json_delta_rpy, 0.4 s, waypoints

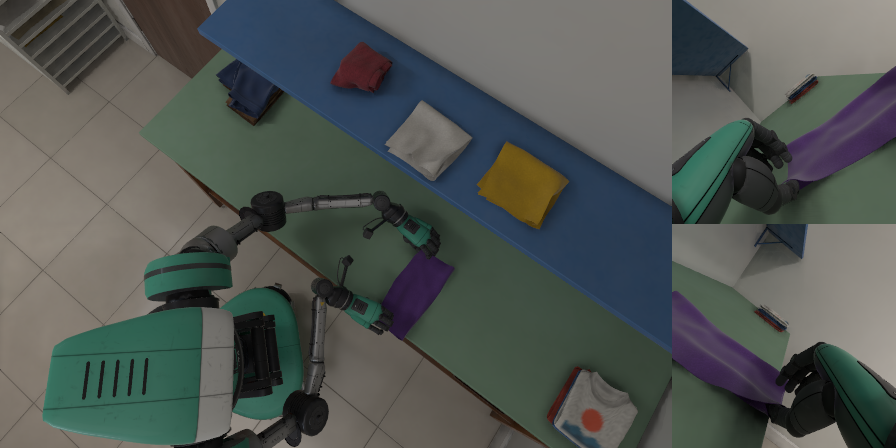R 541 41 30, 44 -32 -84, 66 -51 55, 22, tips 15 28 124, 21 66 125, 4 65 125, -12 66 122, -27 68 109. L 706 209 29, 36 -40 -84, -55 64 -54, 23, tips 15 -28 124, 21 -66 125, 4 -66 125, -13 -66 122, -27 -68 109. Base. Camera 398 17 1219, 4 27 -96, 98 -17 0

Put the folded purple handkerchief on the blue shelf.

{"right": {"position": {"x": -34.0, "y": 36.8, "z": 12.3}, "rotation": {"roll": 0.0, "pitch": 0.1, "yaw": 0.0}, "thumb": {"thumb_x": -0.2, "thumb_y": 0.0, "thumb_z": 0.0}, "index": {"index_x": 0.1, "index_y": -0.1, "index_z": -0.2}, "middle": {"middle_x": 0.0, "middle_y": -0.1, "middle_z": 0.0}, "ring": {"ring_x": 0.0, "ring_y": 0.1, "ring_z": 0.0}, "little": {"little_x": 0.1, "little_y": 0.1, "little_z": 0.0}}, "left": {"position": {"x": -29.1, "y": 30.2, "z": 9.2}, "rotation": {"roll": 0.0, "pitch": 0.0, "yaw": -0.5}, "thumb": {"thumb_x": 0.4, "thumb_y": 0.8, "thumb_z": -0.1}, "index": {"index_x": 0.0, "index_y": 0.1, "index_z": 0.0}, "middle": {"middle_x": 0.4, "middle_y": 0.1, "middle_z": -0.1}, "ring": {"ring_x": 0.0, "ring_y": -0.1, "ring_z": 0.0}, "little": {"little_x": 0.2, "little_y": 0.1, "little_z": 0.1}}, "base": {"forward": -0.1, "left": 0.3, "turn_left": 0.0}}
